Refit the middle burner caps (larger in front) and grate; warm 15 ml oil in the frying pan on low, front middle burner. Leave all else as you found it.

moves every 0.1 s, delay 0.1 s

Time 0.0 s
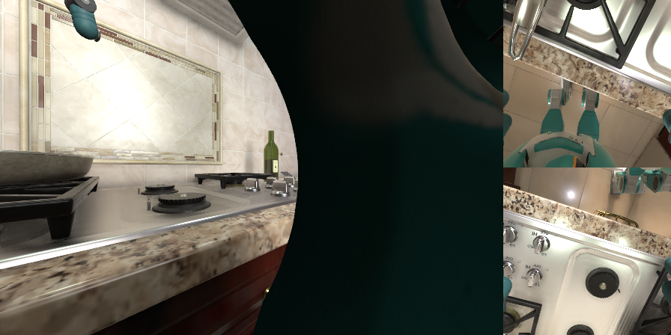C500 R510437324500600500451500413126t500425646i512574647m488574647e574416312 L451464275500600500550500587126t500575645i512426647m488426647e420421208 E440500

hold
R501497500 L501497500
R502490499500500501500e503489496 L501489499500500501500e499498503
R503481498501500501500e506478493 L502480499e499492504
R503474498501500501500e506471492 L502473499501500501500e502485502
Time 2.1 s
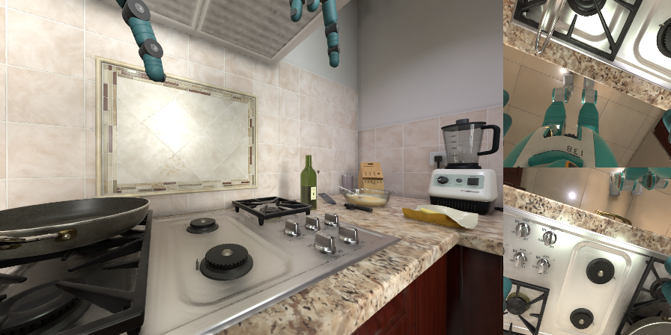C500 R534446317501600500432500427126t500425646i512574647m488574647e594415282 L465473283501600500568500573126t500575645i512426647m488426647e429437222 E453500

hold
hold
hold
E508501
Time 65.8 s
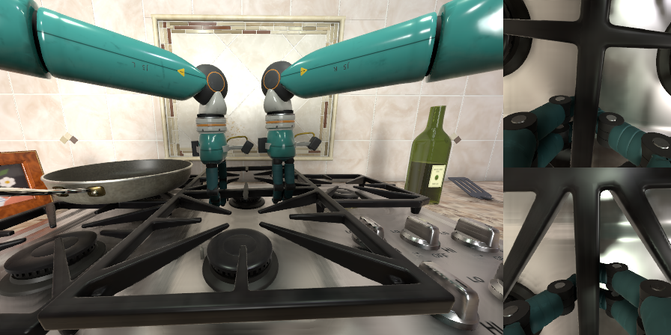C511 R516534338503600504506504400000t500493644i512505645m488504645e570473286 L482536337503600504505504400000t500505644i512497645m488497645e425471284 E500510

R500500498 L500501498
R501501497 L500501498
R500501497 L500501498
R500500498 L500500498
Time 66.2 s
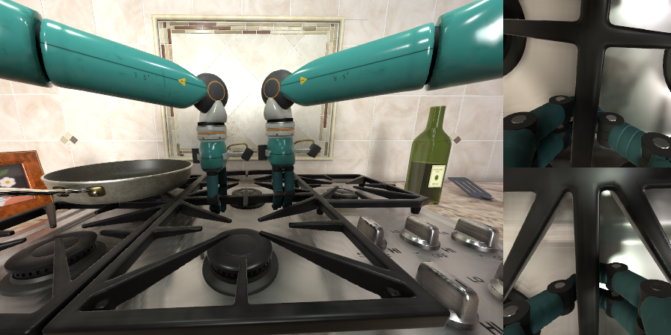C511 R516538338503600504506504400000t500493644i512505645m488504645e570475286 L482540337503600504505504400000t500505644i512497645m488496645e425473284 E500510

R500496498
L500494498
R500491498
R500492498
hold
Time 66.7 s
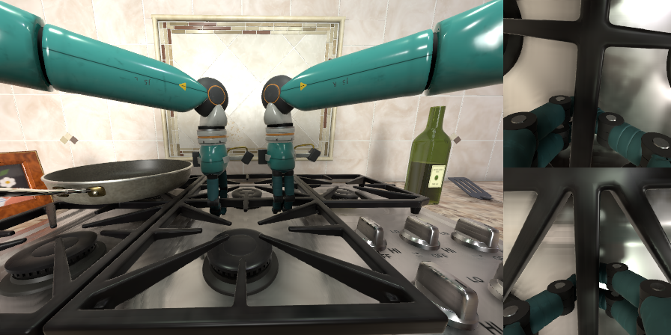C511 R516539338503600504506504400000t500493644i512505645m488504645e570475286 L482540337503600504505504400000t500505644i512497645m488497645e425474284 E500510

hold
R500490497
hold
R500490497
hold
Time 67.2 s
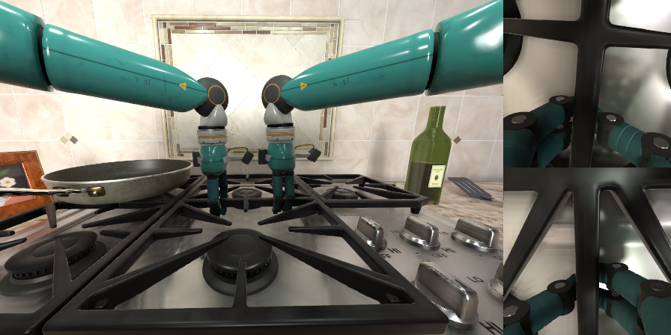C511 R516539338503600504506504400000t500492644i512505645m488504645e570475286 L483540337503600504505504400000t500505644i512497645m488497645e425474284 E500510

hold
R500497498t500513494i500490496m500491496 L499500498t500488494i500509496m500509496
Rt500503499i500498499m500498499 Lt500497499i500502499m500502499
Rt500499500i500501500m500501500 Lt500501500i500499500m500499500
Rt500498499i500502499m500502499 Lt500502500i500498500m500497500
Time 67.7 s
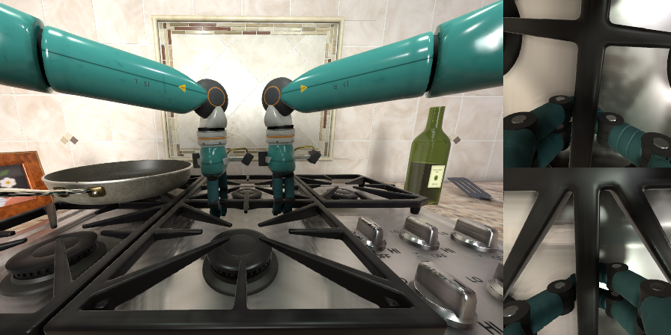C511 R516540338503600505506504400000t500492645i512506646m488504645e570476286 L483541337503600505505505400000t500505644i512497645m488497645e425474284 E500510

Rt500497499i500502499m500503499 Lt500504500i500497500m500497500
Rt500496499i500504499m500505499 Lt500506500i500493500m500494500
Rt500486500i500515499m500516500 Lt500516501i500484500m500483501
Rt500478499i500519499m500520500 Lt500523501i500474500m500477501
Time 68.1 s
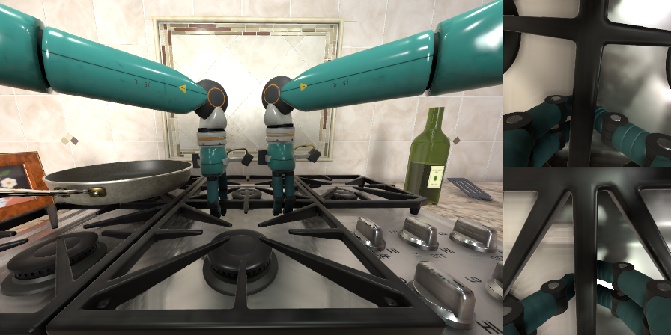C510 R516539338503600505506504400007t500486645i512511646m488510646e570476286 L482541337503600505505505400000t500509644i512493645m488492645e425474285 E500510

Rt500484500i500518500m500518501 Li500479501m500479501
Rt500494501i500509501m500509501
Rt500501501 L500497500500500500500t500505500
Ri500503501
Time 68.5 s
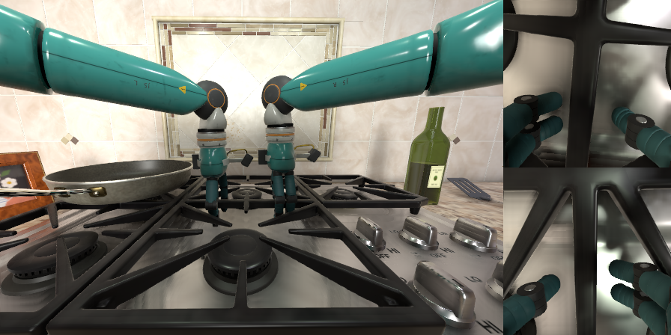C510 R516539338503600504506504400042t500468645i512527646m488529646e570475286 L482541337503600504505504400045t500531645i512469646m488470646e425474285 E500510

R500495499i500503501 L500494501
R500489499i500504501 L500488501m500497500
R500481499 L500481501
R500474500 L500474500m500497500
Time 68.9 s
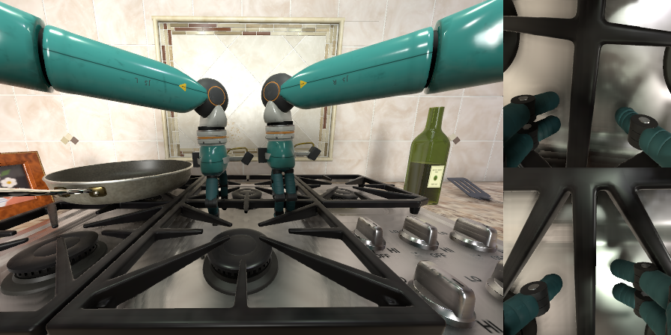C510 R516537338503600504506504400042t500470646i512529647m488529647e570475286 L482540337503600504505504400047t500533645i512468646m488469646e425474285 E500510

R501470499i500500499 L500469500
R503469499i500499500 L499468500m500500501
R508470497500500499500i500499500 L497467500
R517468492500500496500i500499500 L491462500m500501500
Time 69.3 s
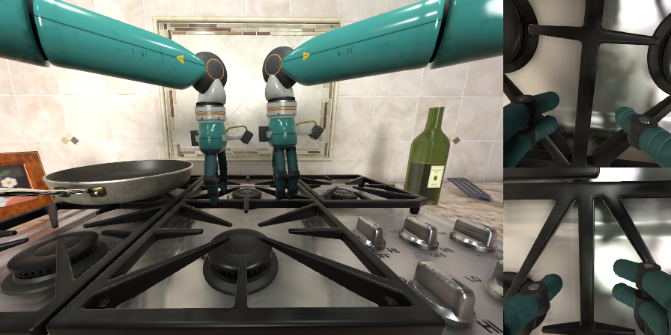C510 R516526338503600505506504400042t500470646i512530647m488529647e571469286 L482528337503600504505504400048t500533645i512468646m488467646e425468284 E500510

R528467488500501493500 L483457500500499500500
R537468484500502492500 L474458499501497499500
R543470481499502491500 L465465499503492496500
R544470481499501490500e528472486 L455476499505482491500
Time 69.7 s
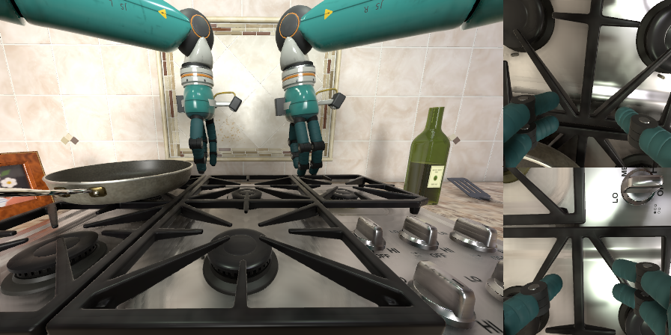C510 R531511332513599504505504400042t500470646i512529647m488529647e582458282 L473509338504600506509505401048t500533645i512468646m488468646e415458280 E500510

R544471481499501490500e525464482 L448485499507473488500
R544471480499502490500e523461478 L445490499508470487500
R545470480499502490500e521462475 L445490499509470486500
R546472481499502490500e519466475 L445493499508470486500
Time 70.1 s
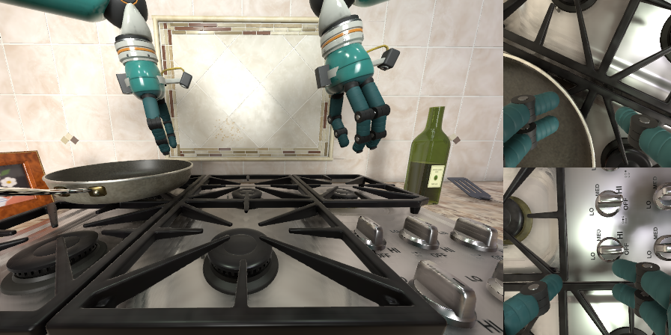C510 R548500325526596504504503400042t500470646i512529647m488529647e591446275 L454503338515597519543510410048t500533645i512468646m488468646e396457270 E500510

R545471481499502490500e517467473 L445492499508470486500e458498456
R544471481499501490500e515469471 L445492499509470486500
R542472482499501491500e512471471 L445491499509470486500
R535479485499502492500e508477476 L446493499508470486500
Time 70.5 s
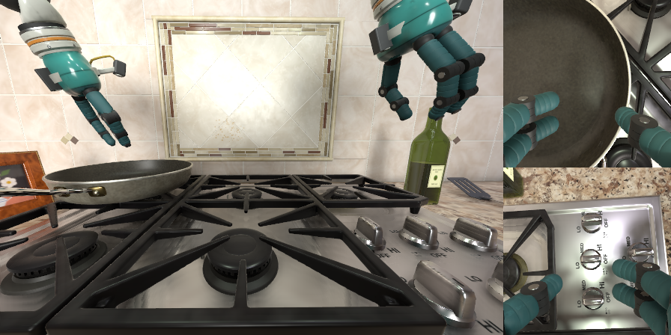C511 R568488316540592502502501400042t500470646i512529647m488529647e599432263 L429500338522589540580507440048t500533645i512468646m488468646e377457251 E500510

R524485489499501494500e504482482 L446493500508470487500
R512491495e502490490 L446493500509470487500
R503497499500500499500 L449493500508472487500
L459492500507477489500
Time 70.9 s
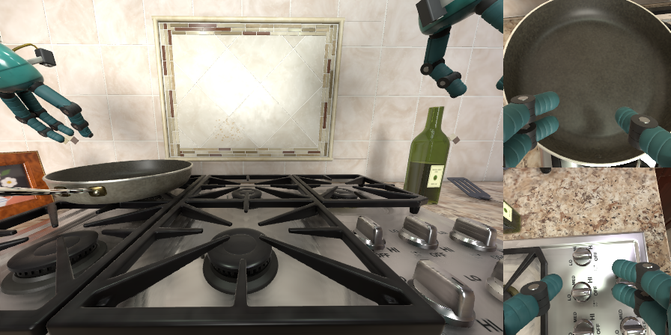C510 R580480311547588500501500400042t500470646i512529647m488529647e602424255 L402496338515577561599491488048t500533645i512468646m488468646e367455230 E500510

L471495500505483493500
L486498500502491497500
L496499500501498499500
hold
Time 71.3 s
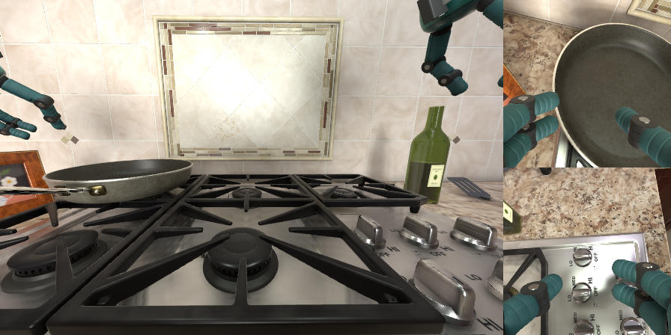C510 R580480311548588500501500400042t500470646i512529647m488529647e601424255 L392494339509573568598482507048t500533645i512468646m488468646e366454226 E500510

hold
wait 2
R500500501
R500501502
hold
